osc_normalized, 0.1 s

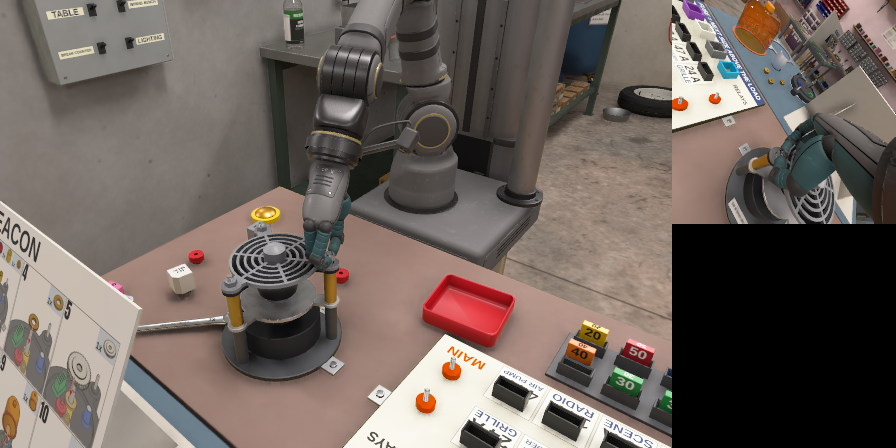R 494 127 128, -2 -1 -100, 96 29 -2, 2, tips 14 29 90, 15 50 92, 5 38 54. Base. Camera 851 441 470, -65 -55 -52, -64 77 -2

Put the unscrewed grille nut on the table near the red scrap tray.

[0.001, -0.002, 0.014, 0.001, -0.002, 0.082, 1.00, 0.000, 0.000, 0.000, 0.000, 0.000, 0.000, 0.000, 0.000, 0.000, 0.000, 0.000, 0.000]
